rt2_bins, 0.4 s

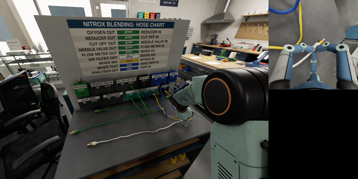R 403 -294 32, 3 -51 -86, -90 -38 20, 10, tips 0 -9 133, 14 9 130, -11 7 133. Base. Head -17 32. Camera 69 183 562, 81 -25 -53, -30 -95 0

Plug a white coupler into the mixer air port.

0 129 150 182 130 119 170 255 128 131 126 125 126 126 131 126 126 128 128 128 128 128
